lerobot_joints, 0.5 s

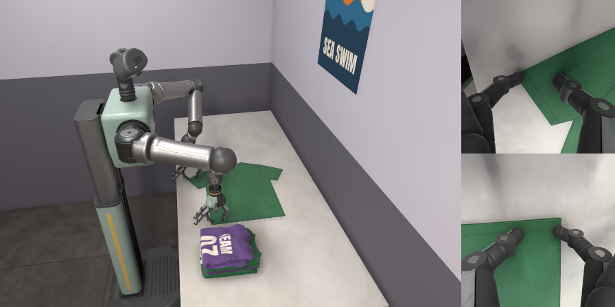R joints 90 27 -127 117 -62 -16 -3, 382 -172 818, 0 -11 -99, -100 0 0, 35, tips 0 -27 145, 23 102 129, 0 26 146, -23 102 129. L joints 83 41 -126 133 -62 -31 -4, 283 192 818, 0 0 -100, 100 0 0, 35, tips 0 27 145, 23 -101 130, 0 -26 147, -23 -103 129. Torso joints 788. Base. Camera 278 -1333 1939, 12 83 -54, 99 -16 -1
{"right_j1.pos": 90.5, "right_j2.pos": 26.8, "right_j3.pos": -127.4, "right_j4.pos": 116.7, "right_j5.pos": -62.5, "right_j6.pos": -16.1, "right_j7.pos": -3.0, "right_grip.pos": 28, "right_thumb_x.pos": 0.0, "right_thumb_y.pos": -27.2, "right_thumb_z.pos": 144.8, "right_index_x.pos": 23.0, "right_index_y.pos": 102.2, "right_index_z.pos": 129.2, "right_middle_x.pos": 0.0, "right_middle_y.pos": 25.9, "right_middle_z.pos": 146.4, "right_ring_x.pos": -23.0, "right_ring_y.pos": 102.5, "right_ring_z.pos": 129.3, "left_j1.pos": 82.7, "left_j2.pos": 40.9, "left_j3.pos": -125.7, "left_j4.pos": 133.2, "left_j5.pos": -61.7, "left_j6.pos": -31.0, "left_j7.pos": -4.1, "left_grip.pos": 28, "left_thumb_x.pos": 0.0, "left_thumb_y.pos": 27.5, "left_thumb_z.pos": 144.5, "left_index_x.pos": 23.0, "left_index_y.pos": -101.3, "left_index_z.pos": 130.4, "left_middle_x.pos": 0.0, "left_middle_y.pos": -25.6, "left_middle_z.pos": 146.5, "left_ring_x.pos": -23.0, "left_ring_y.pos": -102.6, "left_ring_z.pos": 129.0, "t1.pos": 787.6, "forward.pos": 0.0, "left.pos": 0.0, "turn_left.pos": 0.0}

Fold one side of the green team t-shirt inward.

{"right_j1.pos": 90.3, "right_j2.pos": 26.7, "right_j3.pos": -127.4, "right_j4.pos": 115.3, "right_j5.pos": -62.2, "right_j6.pos": -15.5, "right_j7.pos": -4.1, "right_grip.pos": 7, "right_thumb_x.pos": 0.0, "right_thumb_y.pos": -15.1, "right_thumb_z.pos": 142.2, "right_index_x.pos": 23.0, "right_index_y.pos": 92.1, "right_index_z.pos": 137.7, "right_middle_x.pos": 0.0, "right_middle_y.pos": 9.5, "right_middle_z.pos": 142.4, "right_ring_x.pos": -23.0, "right_ring_y.pos": 92.3, "right_ring_z.pos": 137.9, "left_j1.pos": 82.8, "left_j2.pos": 40.8, "left_j3.pos": -125.4, "left_j4.pos": 132.1, "left_j5.pos": -61.6, "left_j6.pos": -30.1, "left_j7.pos": -5.0, "left_grip.pos": 6, "left_thumb_x.pos": 0.0, "left_thumb_y.pos": 15.9, "left_thumb_z.pos": 141.9, "left_index_x.pos": 23.0, "left_index_y.pos": -90.7, "left_index_z.pos": 138.6, "left_middle_x.pos": 0.0, "left_middle_y.pos": -9.9, "left_middle_z.pos": 142.5, "left_ring_x.pos": -23.0, "left_ring_y.pos": -92.1, "left_ring_z.pos": 137.9, "t1.pos": 787.3, "forward.pos": 0.0, "left.pos": 0.0, "turn_left.pos": 0.0}
